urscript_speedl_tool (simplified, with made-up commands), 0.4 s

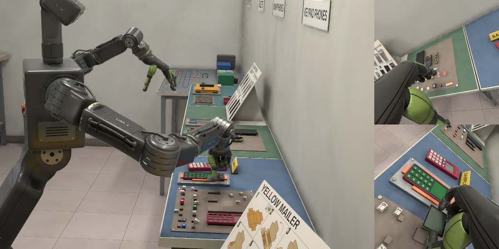R 100 581 1590, -1 100 -1, 6 1 100, 26, tips 16 19 107, 17 74 108, 7 45 62, -10 42 56, -22 42 51. L -100 361 2013, 0 100 0, -95 0 -31, 96, tips 15 12 123, 21 -106 124, 4 -106 125, -13 -107 122, -28 -104 102. Base. Camera 1505, 1 24 97, 100 -3 0

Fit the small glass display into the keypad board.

right: speedl(in_tool([0.013, 0.194, 0.011, 0.00, 0.00, -0.02]), a=5)
right: rq_move(227)
right: set_thumb([0.000, 0.000, 0.000])
right: set_index([0.000, 0.000, 0.000])
right: set_middle([0.000, 0.000, 0.000])
right: set_ring([0.001, 0.004, -0.003])
right: set_little([0.000, 0.000, 0.000])
left: speedl(in_tool([-0.003, 0.000, 0.000, 0.00, 0.00, 0.00]), a=5)
left: rq_move(0)
left: set_thumb([0.000, 0.000, 0.000])
left: set_index([0.000, 0.000, 0.000])
left: set_middle([0.000, 0.000, 0.000])
left: set_ring([0.000, 0.000, 0.000])
left: set_little([0.000, 0.000, 0.000])
set_base([0.000, 0.000, 0.000])
